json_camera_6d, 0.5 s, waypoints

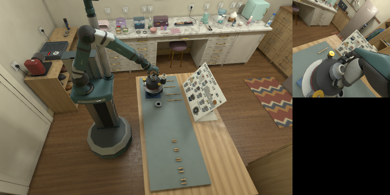R 60 -173 1197, 1 63 78, 97 -18 14, 38, tips 9 9 125, 21 80 126, 6 45 69. Base. Camera 1921, 0 -63 -78
{"arm": {"position": [0.060, -0.173, 1.197], "rotation": [-0.225, -0.759, 0.610, 0.974, -0.179, 0.137], "gripper": 0.038, "thumb": [0.009, 0.009, 0.125], "index": [0.021, 0.080, 0.126], "middle": [0.006, 0.045, 0.069]}, "base": [0.000, 0.000, 0.000]}

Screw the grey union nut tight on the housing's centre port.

{"arm": {"position": [0.060, -0.173, 1.197], "rotation": [-0.226, -0.760, 0.609, 0.974, -0.180, 0.137], "gripper": 0.006, "thumb": [0.001, 0.033, 0.124], "index": [0.029, 0.058, 0.123], "middle": [0.006, 0.045, 0.069]}, "base": [0.000, 0.000, 0.000]}
